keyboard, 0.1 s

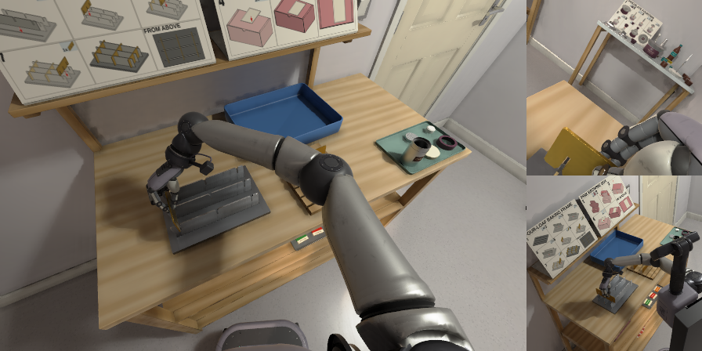R -226 481 273, 3 95 -30, -91 -10 -41, 0, tips 14 35 104, 21 45 105, 6 45 105, -8 36 46. Base. Head -4 53. Camera 589, 0 80 60, 100 0 0

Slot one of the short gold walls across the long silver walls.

> f2
